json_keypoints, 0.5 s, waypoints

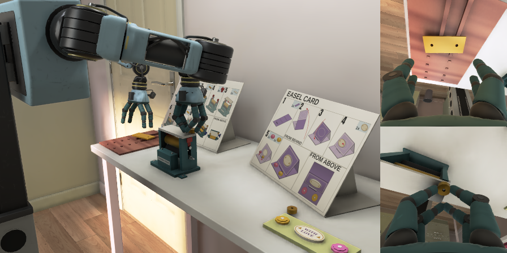R 442 -66 147, -12 -5 -99, 36 -93 0, 17, tips 19 -16 130, 19 17 131, -19 5 127, -19 -5 127. L 466 327 86, -18 -4 -98, 24 -97 0, 109, tips 19 62 131, 19 -63 131, -19 -63 131, -19 63 131. Base. Camera -228 -994 479, 57 78 -27, 80 -60 -3
{"right": {"points": [456.5, -59.5, 266.3, 435.7, -48.1, 147.2, 448.9, -83.0, 147.4], "thumb": [19.1, -16.2, 130.3], "index": [18.6, 17.4, 130.7], "middle": [-18.6, 4.6, 126.8], "ring": [-18.6, -4.9, 126.6]}, "left": {"points": [488.6, 331.5, 203.4, 481.7, 264.1, 85.2, 451.3, 389.1, 85.8], "thumb": [19.0, 62.2, 130.9], "index": [18.6, -62.6, 131.0], "middle": [-18.6, -63.0, 131.1], "ring": [-18.6, 62.8, 131.1]}, "base": [0.0, 0.0, 0.000]}

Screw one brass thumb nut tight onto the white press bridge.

{"right": {"points": [456.5, -58.8, 266.6, 444.2, -45.1, 147.5, 439.1, -67.0, 147.6], "thumb": [18.9, 13.8, 113.8], "index": [18.6, -24.6, 100.7], "middle": [-18.6, -24.7, 104.3], "ring": [-18.6, 23.9, 104.6]}, "left": {"points": [488.6, 331.1, 203.4, 481.7, 263.8, 85.3, 451.3, 388.8, 85.9], "thumb": [19.0, 62.4, 130.9], "index": [18.6, -62.5, 131.1], "middle": [-18.6, -62.3, 131.0], "ring": [-18.6, 62.4, 130.8]}}
